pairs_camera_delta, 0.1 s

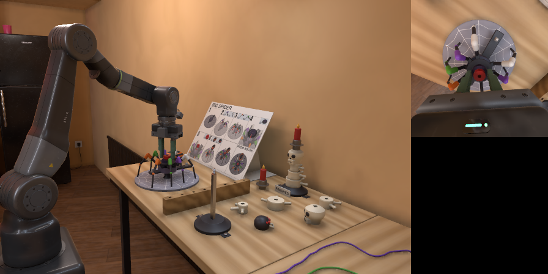R -147 69 1184, -2 98 21, 92 10 -37, 36. Base. Camera 427, 2 -98 -22

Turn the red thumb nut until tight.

position x=+0 y=+0 z=+0 rotation rx=+0.1 ry=-0.2 rz=-0.1 grip=+5 | base forward=+0 left=+0 turn_left=+0.0
